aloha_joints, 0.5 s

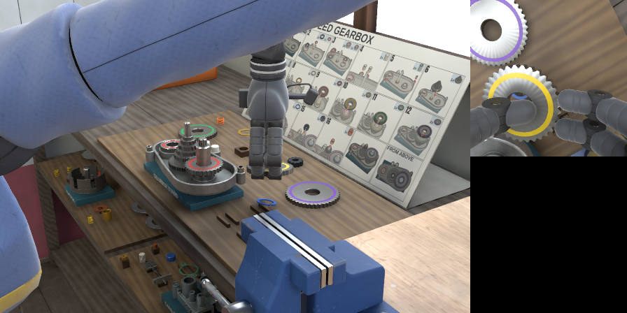R joints 128 53 -123 133 -75 15 -46, 560 -300 103, -1 -1 -100, -85 -52 1, 19, tips 0 -24 161, 15 18 159, -15 17 159. Torso joints 549. Base. Camera -299 -922 597, 71 58 -40, 62 -78 -2
[2.239, 0.925, -2.148, 2.320, -1.310, 0.270, -0.804, 0.12, 0.000, -0.024, 0.161, 0.015, 0.018, 0.159, -0.015, 0.017, 0.159, 0.549, 0.000, 0.000, 0.000]

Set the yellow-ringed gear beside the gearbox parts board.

[2.159, 0.672, -2.083, 2.099, -1.240, 0.322, -0.816, 0.02, 0.000, -0.001, 0.144, 0.015, 0.004, 0.152, -0.015, 0.003, 0.152, 0.551, 0.000, 0.000, 0.000]
